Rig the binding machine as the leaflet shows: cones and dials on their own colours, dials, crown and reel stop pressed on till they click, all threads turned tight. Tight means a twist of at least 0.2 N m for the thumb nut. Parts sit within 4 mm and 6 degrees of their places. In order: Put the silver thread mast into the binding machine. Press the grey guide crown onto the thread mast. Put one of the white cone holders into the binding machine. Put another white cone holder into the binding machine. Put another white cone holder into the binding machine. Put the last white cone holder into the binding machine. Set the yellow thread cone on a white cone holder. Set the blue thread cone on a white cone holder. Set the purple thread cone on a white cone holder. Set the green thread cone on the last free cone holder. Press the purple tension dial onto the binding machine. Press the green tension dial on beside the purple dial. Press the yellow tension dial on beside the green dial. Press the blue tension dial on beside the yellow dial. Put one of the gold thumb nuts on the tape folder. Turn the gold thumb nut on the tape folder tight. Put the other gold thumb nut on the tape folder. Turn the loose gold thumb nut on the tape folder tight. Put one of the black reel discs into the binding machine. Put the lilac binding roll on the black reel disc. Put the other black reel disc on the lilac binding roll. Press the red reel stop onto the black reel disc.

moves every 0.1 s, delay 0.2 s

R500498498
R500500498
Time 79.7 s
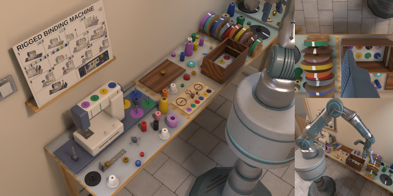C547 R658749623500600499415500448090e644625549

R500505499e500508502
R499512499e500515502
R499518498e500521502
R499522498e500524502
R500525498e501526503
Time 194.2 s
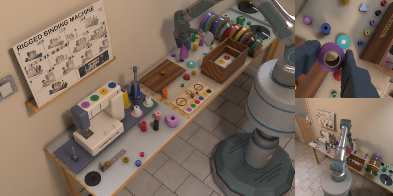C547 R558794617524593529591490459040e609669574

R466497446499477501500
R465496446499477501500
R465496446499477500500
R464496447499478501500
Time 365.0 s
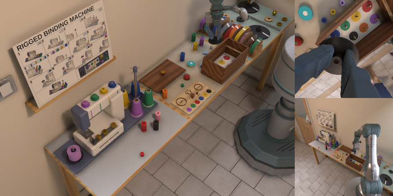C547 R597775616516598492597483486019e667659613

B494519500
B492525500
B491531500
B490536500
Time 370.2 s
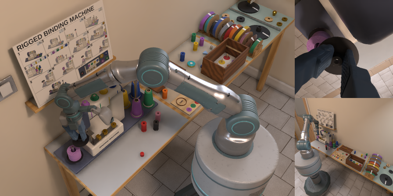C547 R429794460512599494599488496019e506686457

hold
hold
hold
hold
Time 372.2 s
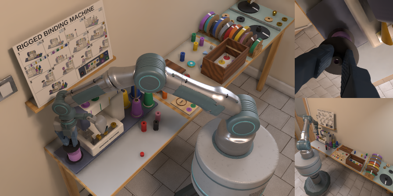C547 R421797456500600495600500497019e505687455

R501509499500500501500
R501514500
R502515500
R502516500
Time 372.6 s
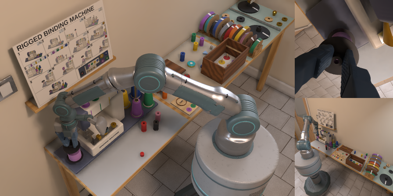C547 R421800456499600495600501497019e505688455

R501516499
R501508499
R500501499
hold
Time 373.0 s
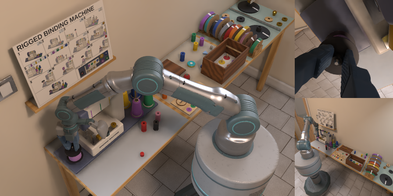C547 R421807456499600495600501497019e503691455

hold
R501498500
hold
hold
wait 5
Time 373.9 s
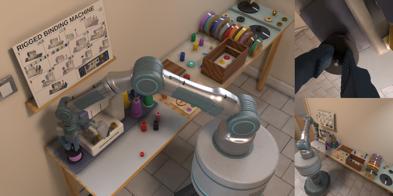C547 R421807456499600495600501497019e503692455

R501498500500500500511
hold
hold
hold
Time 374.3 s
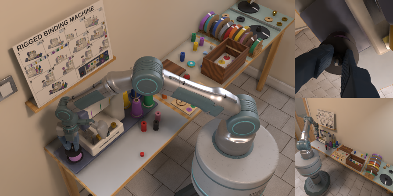C547 R421807456499600495600501497019e503692455

R502497499
R503492499
R507484498502501501500
R518476498504504500500
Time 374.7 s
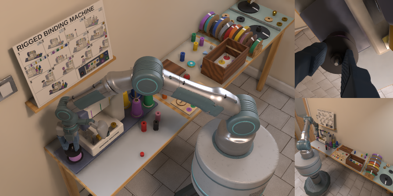C547 R421806456499600495600501497030e503691455

R532473497506508500500
R549481496507513499500
R562492496506517498500
R569503499504520496500
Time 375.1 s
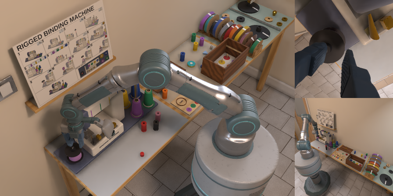C547 R430798455499600501599502489030e509682453

R570511503502521495500
R569519507500522494500
R567523510499523493500
R566526512499524492500
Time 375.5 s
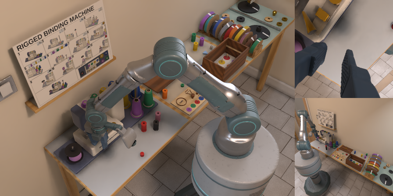C547 R457800455504600506592499462030e520668450

R564526512500524493500
R557523511500521494500
R548518509499517494500
R534512506499512496500
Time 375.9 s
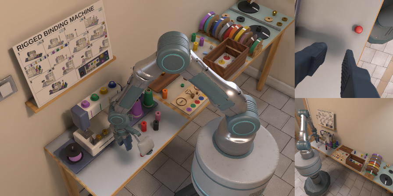C547 R486812461515599502572490431030e523665456

R521508504500508497500
R510503502
hold
hold
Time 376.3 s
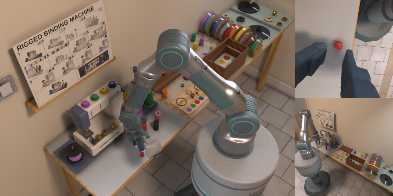C547 R496816462520598499562487422030e522666458

R501500499
R503507499
R505516500
R507525500
R507529500
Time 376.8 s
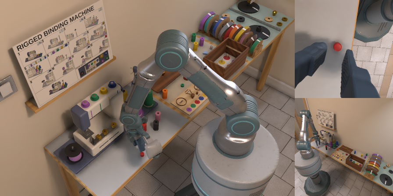C547 R497818462520598499562487423030e520668459

R507527499
R505521499
R502511500
R500504502
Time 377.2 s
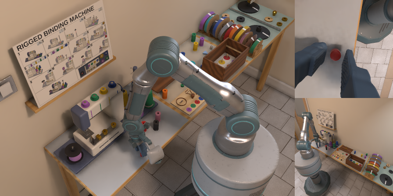C547 R499829462520598499562486423030e514675459

hold
hold
hold
R501499499500500500478
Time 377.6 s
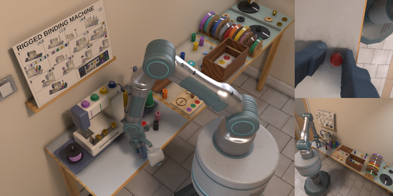C547 R499832463520598499562486423030e512677460

hold
hold
hold
hold
